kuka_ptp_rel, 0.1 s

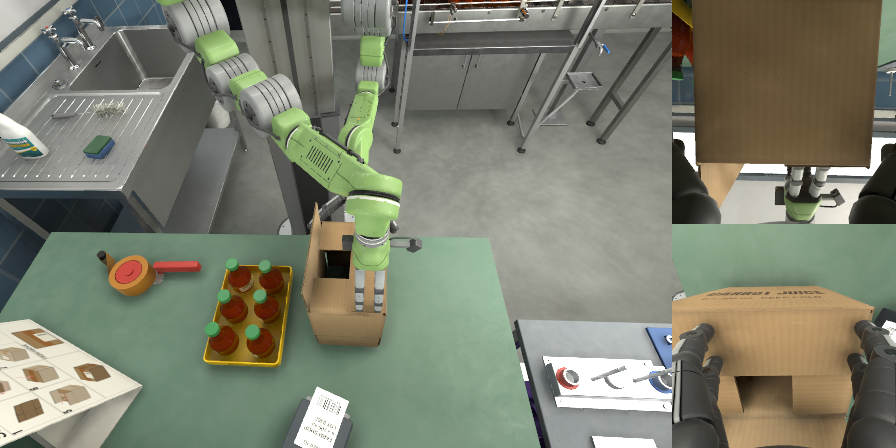R joints -29 58 30 10 42 -121 83, 618 108 243, 0 1 -100, 98 -21 0, 126, tips 19 -74 147, 18 75 146, -18 75 146, -18 -74 147. L joints -19 -57 50 104 -5 -35 -66, 480 94 193, 91 -18 -37, 19 98 0, 126, tips 18 101 127, 18 -102 129, -18 -102 129, -18 102 128. Torso joints 822. Base. Camera 942 25 897, -58 4 -82, 13 99 -5

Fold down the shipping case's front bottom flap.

R: GRIP(118.0)
R: SET_middle({middle_x 0.0, middle_y -1.0, middle_z 0.0})
L: PTP_REL {A1 -0.16, A2 -1.11, A3 1.80, A4 1.78, A5 1.30, A6 -2.87, A7 0.13}
